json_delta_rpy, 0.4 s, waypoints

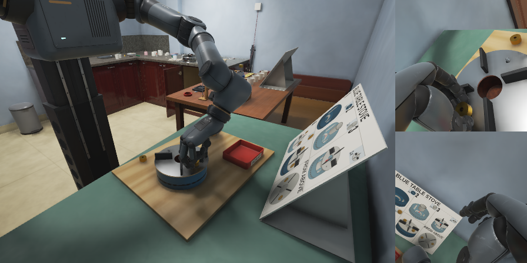R 598 69 558, 0 0 -100, 100 0 0, 96, tips 17 -13 122, 29 106 123, 6 107 125, -18 107 121. L 560 -14 87, 0 1 -100, 45 89 0, 18, tips 17 -30 123, 25 -65 124, 6 -64 124, -13 -40 66. Camera 823 -386 424, -50 73 -47, 83 56 -1

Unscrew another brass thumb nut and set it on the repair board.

{"right": {"position": {"x": 0.1, "y": 0.6, "z": 0.0}}, "left": {"position": {"x": 0.0, "y": 1.3, "z": -1.3}, "rotation": {"roll": 0.2, "pitch": -0.6, "yaw": 31.1}, "grip": 0.01, "thumb": {"thumb_x": 1.9, "thumb_y": -18.4, "thumb_z": -5.8}, "index": {"index_x": -1.0, "index_y": 8.6, "index_z": -1.9}, "middle": {"middle_x": 0.0, "middle_y": 8.5, "middle_z": -3.0}, "ring": {"ring_x": 0.0, "ring_y": 0.0, "ring_z": -4.2}}}
